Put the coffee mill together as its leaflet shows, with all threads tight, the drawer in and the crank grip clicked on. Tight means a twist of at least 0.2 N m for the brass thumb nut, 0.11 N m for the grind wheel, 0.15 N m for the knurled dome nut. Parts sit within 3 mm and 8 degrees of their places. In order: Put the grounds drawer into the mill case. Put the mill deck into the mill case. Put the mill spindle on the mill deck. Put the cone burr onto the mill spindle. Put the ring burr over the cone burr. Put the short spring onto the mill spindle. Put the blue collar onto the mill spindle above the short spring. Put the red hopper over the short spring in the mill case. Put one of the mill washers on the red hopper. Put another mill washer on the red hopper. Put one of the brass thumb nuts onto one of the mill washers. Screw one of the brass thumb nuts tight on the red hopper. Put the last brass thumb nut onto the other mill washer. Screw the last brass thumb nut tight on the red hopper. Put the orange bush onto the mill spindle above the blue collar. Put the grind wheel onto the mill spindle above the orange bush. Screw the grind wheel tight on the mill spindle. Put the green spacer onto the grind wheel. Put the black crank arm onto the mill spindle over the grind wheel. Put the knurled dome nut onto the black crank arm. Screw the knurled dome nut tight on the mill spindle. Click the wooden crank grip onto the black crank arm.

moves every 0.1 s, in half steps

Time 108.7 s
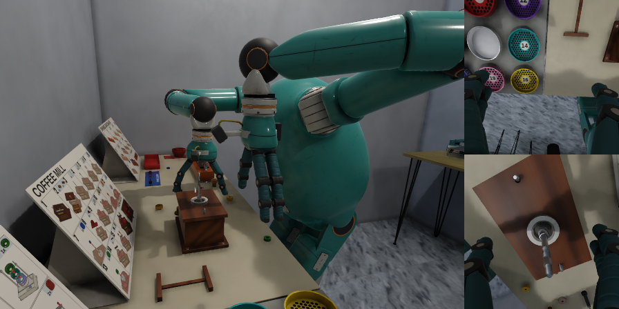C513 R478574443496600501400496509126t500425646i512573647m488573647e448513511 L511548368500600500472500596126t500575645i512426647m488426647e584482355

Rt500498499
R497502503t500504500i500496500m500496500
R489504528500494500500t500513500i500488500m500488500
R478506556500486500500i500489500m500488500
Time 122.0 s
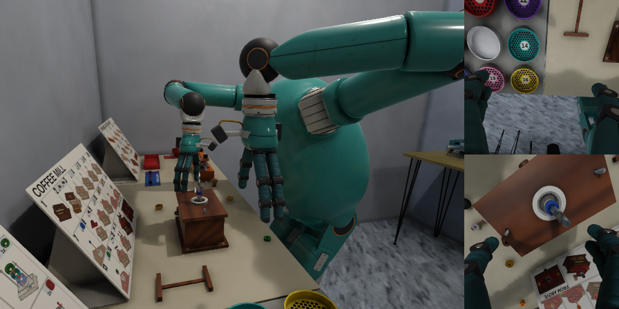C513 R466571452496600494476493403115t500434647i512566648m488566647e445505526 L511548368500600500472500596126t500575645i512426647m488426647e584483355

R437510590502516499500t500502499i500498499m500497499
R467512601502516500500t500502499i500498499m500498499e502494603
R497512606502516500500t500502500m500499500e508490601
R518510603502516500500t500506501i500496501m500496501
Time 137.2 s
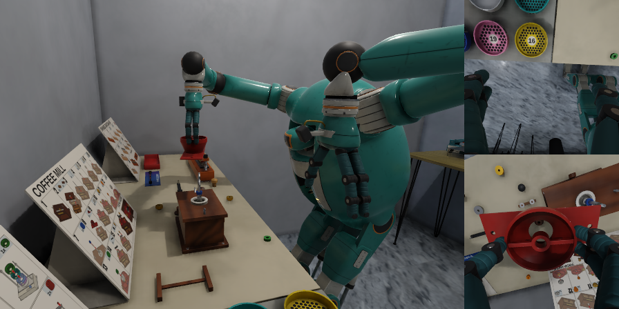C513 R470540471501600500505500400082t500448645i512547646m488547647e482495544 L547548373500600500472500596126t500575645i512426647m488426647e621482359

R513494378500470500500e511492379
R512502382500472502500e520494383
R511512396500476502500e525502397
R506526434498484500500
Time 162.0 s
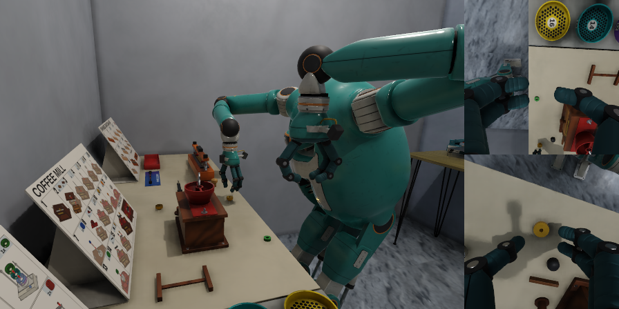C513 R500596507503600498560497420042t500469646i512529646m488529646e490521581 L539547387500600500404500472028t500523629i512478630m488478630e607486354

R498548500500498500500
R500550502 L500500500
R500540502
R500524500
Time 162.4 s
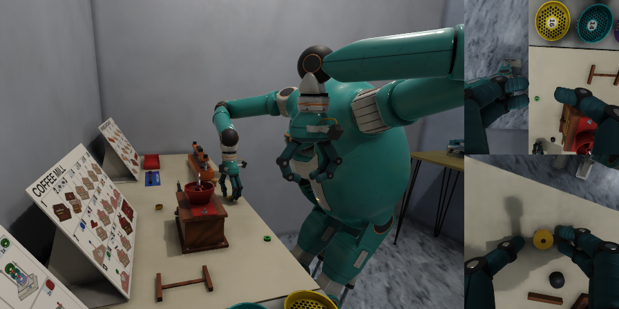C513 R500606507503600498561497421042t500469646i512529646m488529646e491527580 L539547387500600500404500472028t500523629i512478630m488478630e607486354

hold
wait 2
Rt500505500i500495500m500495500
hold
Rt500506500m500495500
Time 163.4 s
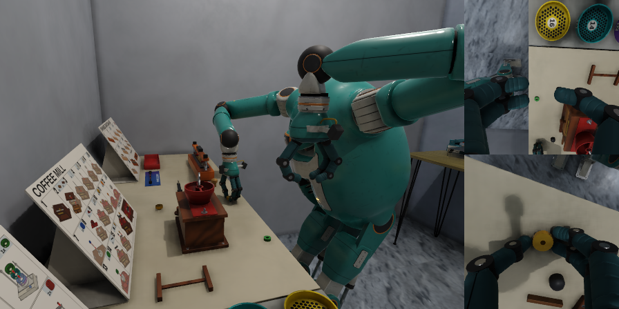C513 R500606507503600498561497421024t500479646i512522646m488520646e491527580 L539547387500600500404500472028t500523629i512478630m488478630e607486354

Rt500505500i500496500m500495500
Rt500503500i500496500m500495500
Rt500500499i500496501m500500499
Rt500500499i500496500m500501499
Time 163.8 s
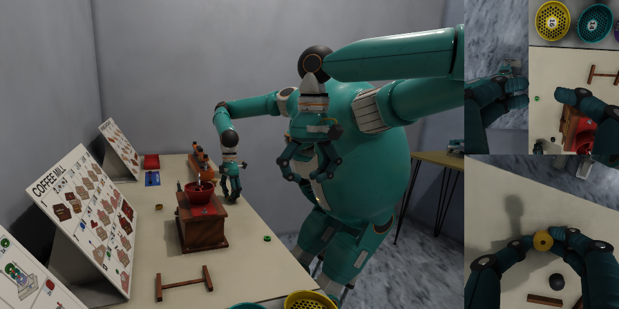C513 R500606507503600498561497421019t500481646i512518647m488517647e491527580 L539547387500600500404500472028t500523629i512478630m488478630e607486354

Rt500504499i500499499m500497499
Rt500509498i500498498m500494499
Rt500508498
R499484498500496500500i500496499e497484497
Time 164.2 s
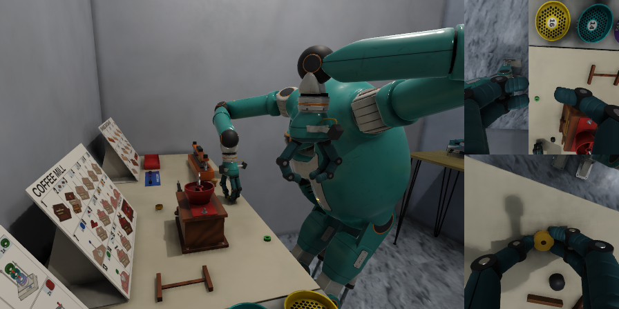C513 R500606507503600498561497421018t500483646i512518646m488518647e491527580 L539547387500600500404500472028t500523629i512478630m488478630e607486354

R496454493500492500500m500493498e493466496
R484434473500470500500
R470432445500438500500
R456432426500414500500
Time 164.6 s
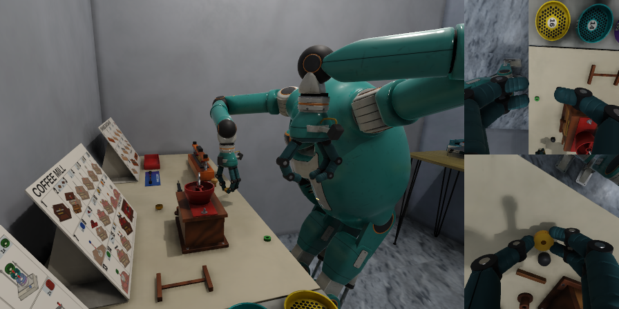C513 R496594501503600499579497439017t500483646i512518646m488517647e487520575 L539547387500600500404500472028t500523629i512478630m488478630e607486354

R452438418500406500500t500507498
R452440418500404500500t500508497i500495498m500492497
R452440418500404500500i500494498
R452440418500404502500t500509497m500491497
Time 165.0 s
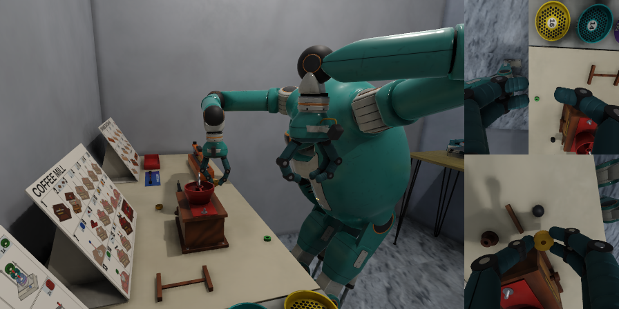C513 R486581483504600501600496505017t500483646i512517646m488517647e481514557 L539547387500600500404500472028t500523629i512478630m488478630e607486354

R452440416500400502500
R454444419500402500500e494470414
R455452423500408500500e500474416
R465478442500428502500e502490433
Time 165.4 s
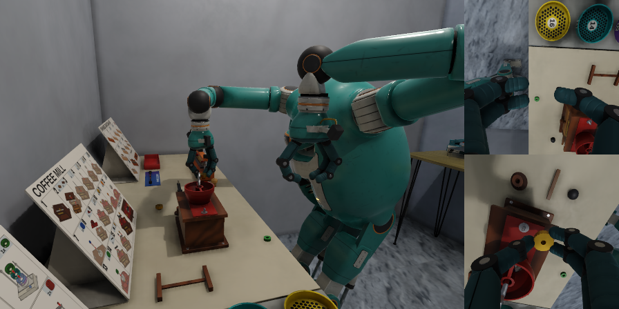C513 R475569466504600503571495570017t500483646i512517646m488517647e480508538 L539547387500600500404500472028t500523629i512478630m488478630e607486354

R481516469500460502500e502510466
R492534490500484502500e501518488
hold
R500504500
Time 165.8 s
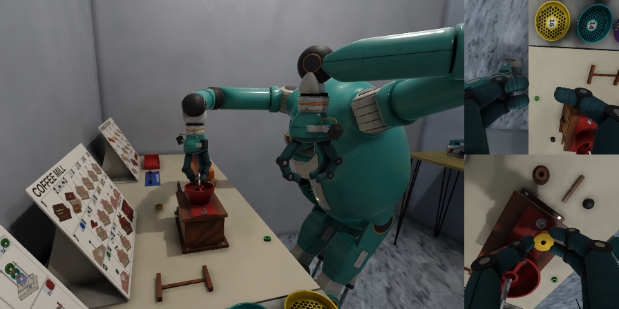C513 R473572461502600504557496582017t500483646i512517646m488517647e481510534 L539547387500600500404500472028t500523629i512478630m488478630e607486354

hold
hold
R492512506497500497500
R485526511496500493500
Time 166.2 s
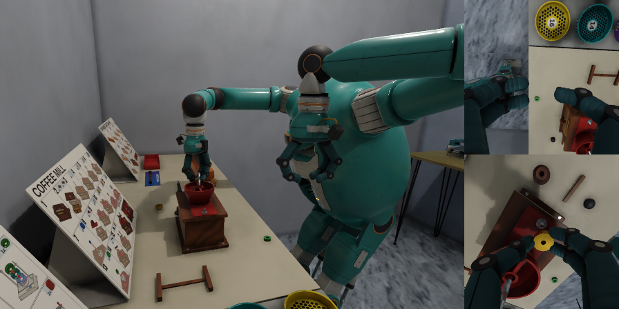C513 R472573462503600502557496582017t500483646i512517646m488517647e480511535 L539547387500600500404500472028t500523629i512478630m488478630e607486354

R486528509
R493520502
R500514500
R502512500500506500500
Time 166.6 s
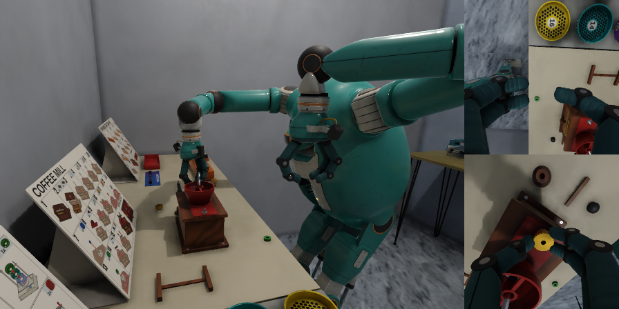C513 R471578463505600501557496582017t500483646i512517646m488517647e480514536 L539547387500600500404500472028t500523629i512478630m488478630e607486354

R500506500498538500500
R500504502498574500500
R500504502498590500500e497498512
R500502502500594498500
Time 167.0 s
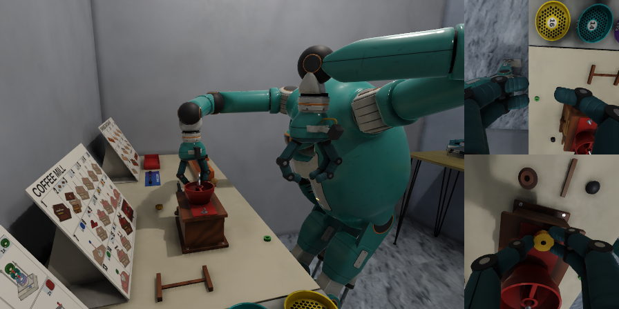C513 R470579463505600498587496549017t500483646i512517646m488517647e480515538 L539547387500600500404500472028t500523629i512478630m488478630e607486354

R500502502500594498500
R501502502500588500500
R502502500500554500500
R500502500500520500500
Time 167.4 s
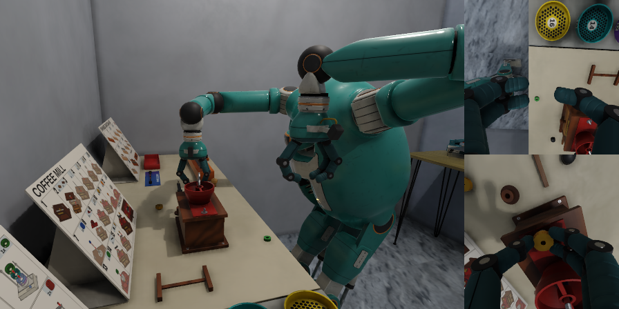C513 R470579463503600496600496493017t500483646i512517646m488517647e480515540 L539547387500600500404500472028t500523629i512478630m488478630e607486354

hold
hold
R500504500500504500500t500506498i500496499m500493498
Rt500502499i500499499m500498499
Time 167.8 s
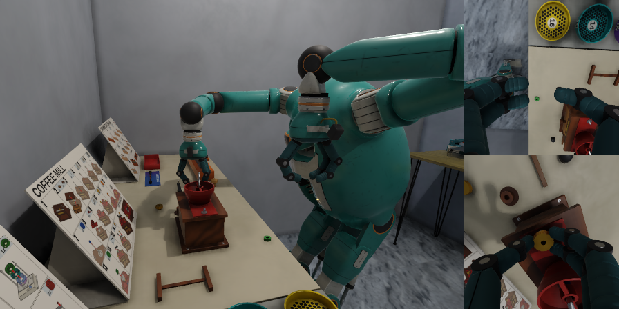C513 R470579463503600496599496491017t500483646i512517646m488517647e480515540 L539547387500600500404500472028t500523629i512478630m488478630e607486354

R500502500500498500500t500499500i500501500m500501500
R500502498500488500500t500498500i500502500m500502500
R502502499501472502500t500497500i500503500m500503500
R504500499505456505500t500496500i500504500m500504500
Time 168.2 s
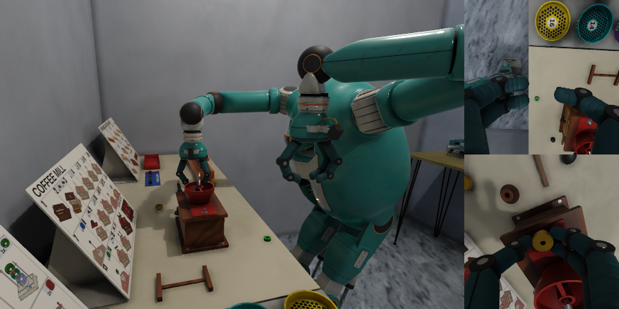C513 R471579463503600496600497500022t500480646i512519646m488519647e480515539 L539547387500600500404500472028t500523629i512478630m488478630e607486354

R504498499507452506500t500488499i500511500m500510500e501488488
R502498499505458505500i500508500
R500498500501476502500t500494500
R502502500500492500500i500502500
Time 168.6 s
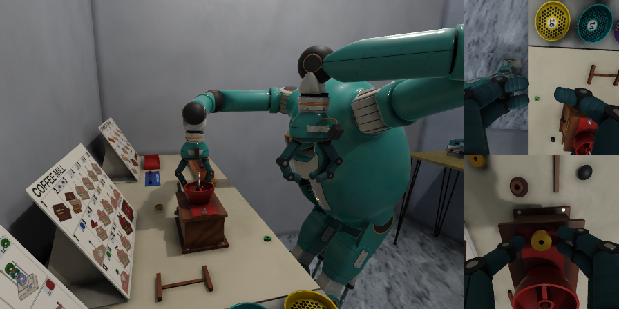C513 R471579463500600500596500529041t500469645i512528646m488528647e480514537 L539547387500600500404500472028t500523629i512478630m488478630e607486354

hold
R500500500
R502500499
R516500485
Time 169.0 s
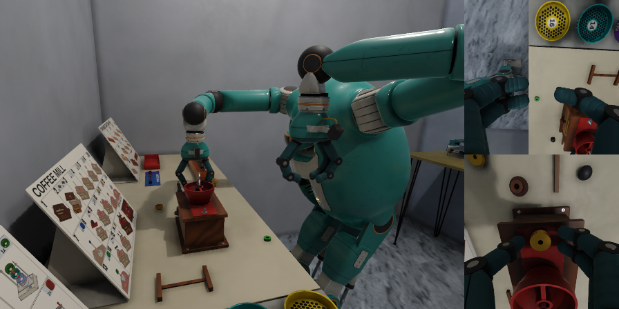C513 R472579463500600500596500529042t500470646i512528646m488529647e480514537 L539547387500600500404500472028t500523629i512478630m488478630e607486354

R528500476
R528500488
R518500511
R504500519
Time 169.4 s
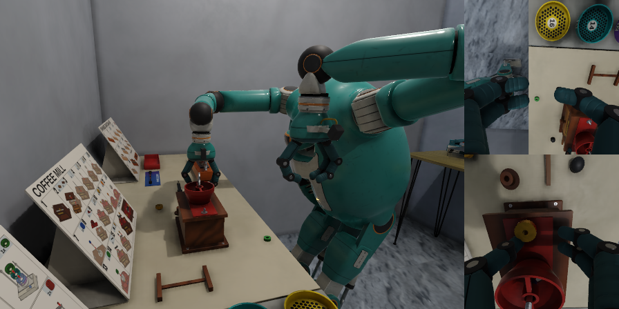C513 R477578461500600499596500530044t500467646i512528646m488529647e480514536 L539547387500600500404500472028t500523629i512478630m488478630e607486354

R493500521
R490502524t500504499 L500500500
R494502525
R500502525t500507499
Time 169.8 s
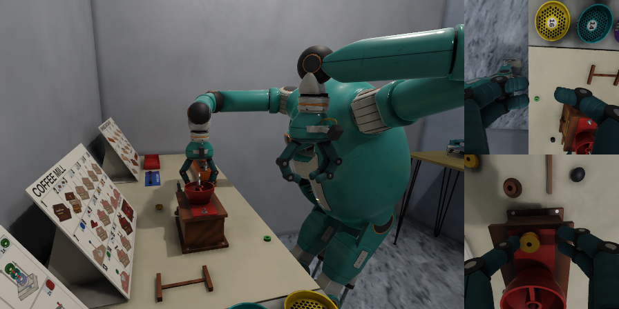C513 R474579466500600500596500529047t500465646i512528646m488529647e480514540 L539547387500600500404500472028t500523629i512478630m488478630e607486354

R507502522t500508499
R512502519t500509498
R517500514t500510498
R523500508t500511498
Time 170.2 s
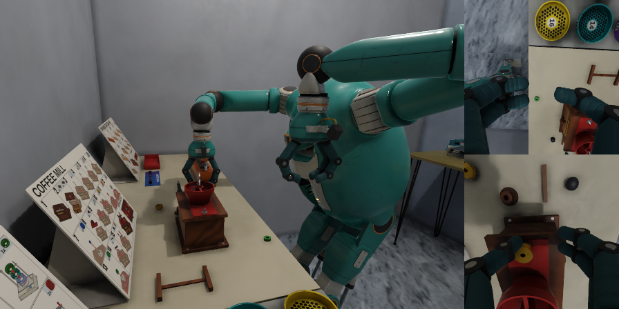C513 R476579470500600500596500529044t500467646i512528646m488529647e480514544 L539547387500600500404500472028t500523629i512478630m488478630e607486354

R529500501
R531500493t500509498e499494496
R526500488t500504499
R518500484t500499500
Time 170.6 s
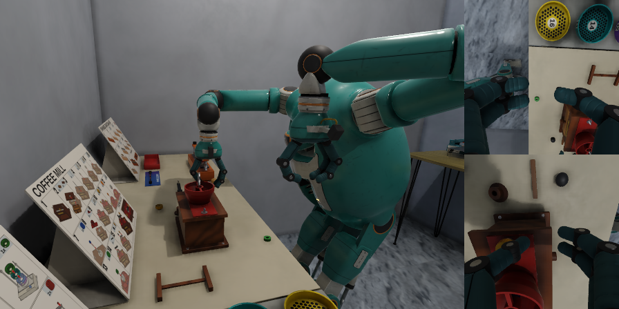C513 R482579468500600500596500529035t500476644i512528646m488529647e480513544 L539547387500600500404500472028t500523629i512478630m488478630e607487354

R513498482t500495501
R505500481t500494502
R499500479t500496501
R491500479t500496501
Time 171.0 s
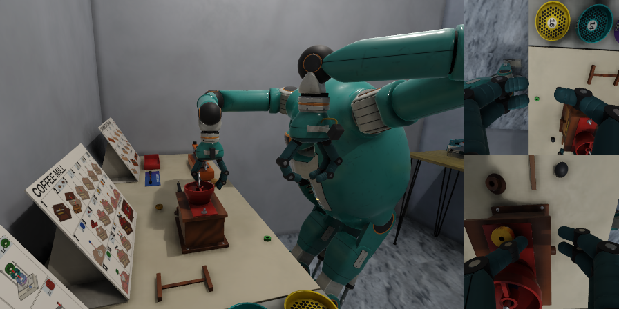C513 R483579464500600500596500529038t500473645i512528646m488529647e480514540 L539547387500600500404500472028t500523629i512478630m488478630e607486354

R486500482
R479502487t500494501
R475502492
R473502500t500492502
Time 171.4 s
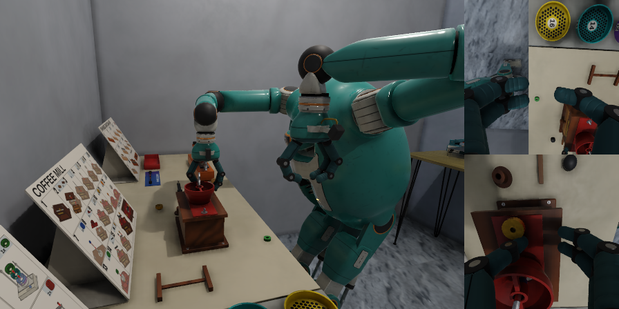C513 R480579461501600500595500530038t500473645i512528646m488529647e480514536 L539547386500600500404500472028t500523629i512478630m488478630e607486354

R476502506t500492502
R478502515t500493501
R483502520
R488502524
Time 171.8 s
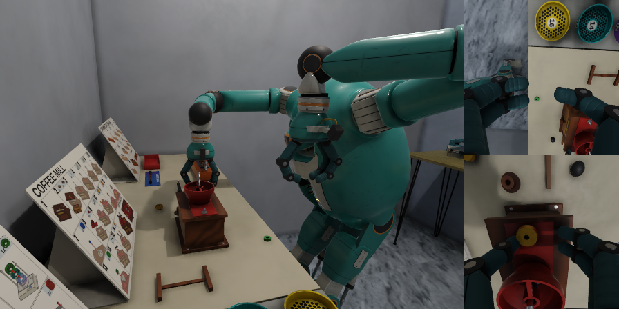C513 R475579463500600500595500530048t500464646i512528646m488529647e480514538 L539547387500600500404500472028t500523629i512478630m488478630e607486354

R494502525t500502500
R500502525t500504499
R505500522t500506499
R510500517t500507499
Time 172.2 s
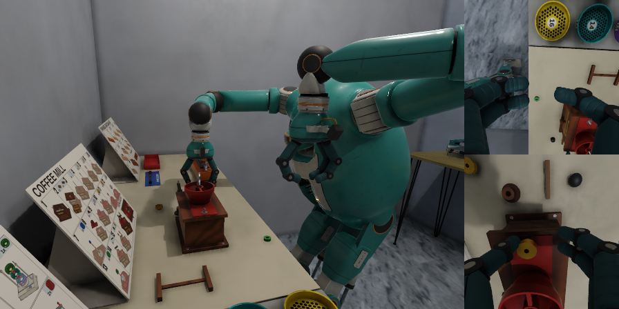C513 R475579468500600500596500529048t500464646i512528646m488529647e480514542 L539547387500600500404500472028t500523629i512478630m488478630e607486354

R515500514t500508499
R520500509t500509499
R526500504t500510498
R530500495t500510498
